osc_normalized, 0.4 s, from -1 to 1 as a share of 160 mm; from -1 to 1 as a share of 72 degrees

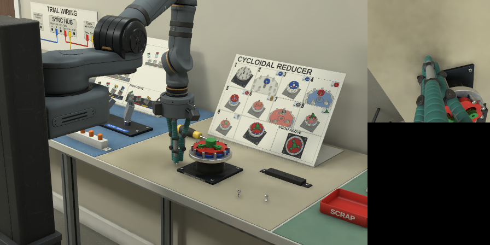R 453 -5 24, 0 0 -100, 86 51 1, 8. Base. Camera -650 -1079 655, 69 65 -32, 69 -72 1

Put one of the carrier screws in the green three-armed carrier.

[0.004, -0.032, 0.371, -0.004, 0.002, -0.231, 0.99, 0.000, 0.000, 0.000]
